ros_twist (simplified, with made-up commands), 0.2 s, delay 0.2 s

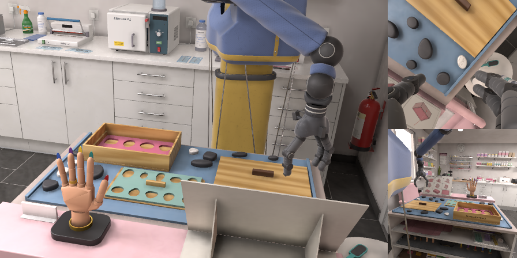R 906 -34 1028, -1 1 -100, -33 94 1, 97, tips 0 -65 177, 15 54 178, -15 54 178. Base. Camera 1942 -503 1629, -90 10 -42, 9 99 5

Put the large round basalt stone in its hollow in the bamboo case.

twist: {linear: {x: 0.117, y: -0.016, z: -0.191}, angular: {x: 0.00, y: 0.00, z: 0.42}}
gripper: {position: 0.073}
thumb: {thumb_x: 0.000, thumb_y: 0.032, thumb_z: 0.000}
index: {index_x: 0.000, index_y: -0.012, index_z: 0.000}
middle: {middle_x: 0.000, middle_y: -0.012, middle_z: 0.000}
cmd_vel: {linear: {x: 0.000, y: 0.000}, angular: {z: 0.00}}
